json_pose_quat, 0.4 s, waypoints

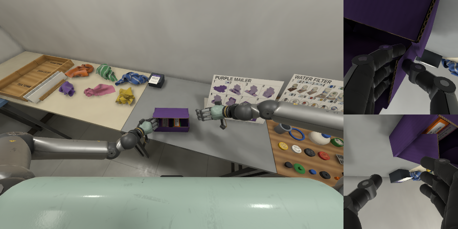R 521 -187 994, 49 53 -69, -59 79 18, 55, tips 0 -37 145, 23 36 147, 0 36 147, -23 36 147. L 507 109 927, 79 -41 -45, 29 91 -31, 0, tips 0 10 144, 23 -3 147, 0 -6 147, -23 -7 147. Base. Head 0 56. Camera 124 -1 1551, 56 0 -83, 0 -100 0
{"right": {"position": [0.521, -0.187, 0.994], "rotation": [0.338, -0.256, 0.883, 0.201], "gripper": 0.055, "thumb": [0.000, -0.037, 0.145], "index": [0.023, 0.036, 0.147], "middle": [0.000, 0.036, 0.147], "ring": [-0.023, 0.036, 0.147]}, "left": {"position": [0.507, 0.109, 0.927], "rotation": [0.480, 0.050, 0.851, -0.210], "gripper": 0.000, "thumb": [0.000, 0.010, 0.144], "index": [0.023, -0.003, 0.147], "middle": [0.000, -0.006, 0.147], "ring": [-0.023, -0.007, 0.147]}, "base": [0.000, 0.000, 0.000], "head": [0.003, 0.976]}

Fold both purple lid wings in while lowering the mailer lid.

{"right": {"position": [0.576, -0.136, 1.013], "rotation": [0.218, -0.447, 0.857, 0.134], "gripper": 0.059, "thumb": [0.000, -0.039, 0.145], "index": [0.023, 0.037, 0.147], "middle": [0.000, 0.037, 0.147], "ring": [-0.023, 0.038, 0.147]}, "left": {"rotation": [0.478, 0.049, 0.851, -0.212], "thumb": [0.000, 0.000, 0.140], "index": [0.023, -0.001, 0.146], "middle": [0.000, 0.003, 0.143], "ring": [-0.023, 0.004, 0.142]}}
